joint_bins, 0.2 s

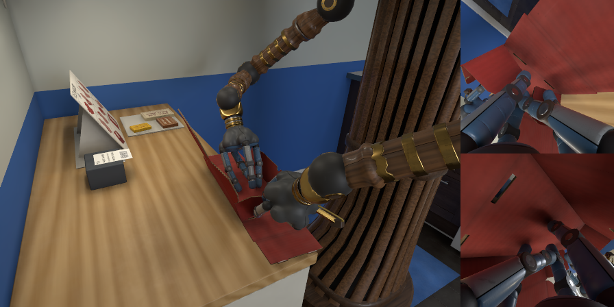R joints 66 51 -107 116 68 -60 -34, 551 -40 885, 8 63 -77, 8 77 63, 0, tips 0 28 160, 32 5 189, -1 37 190, -33 4 189. L joints 53 89 -126 107 124 -31 -74, 576 132 901, -6 -64 -77, 9 76 -64, 0, tips 0 -28 160, 23 -5 188, -1 -35 190, -32 -3 189. Torso joints 416. Base. Camera 950 608 1382, -41 -79 -46, -89 46 1

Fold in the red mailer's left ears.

128 128 128 128 128 128 128 0 128 130 127 128 128 128 128 128 128 129 128 128 118 131 124 132 127 139 138 0 128 128 128 133 128 129 128 128 128 129 128 127 128 128 128 128
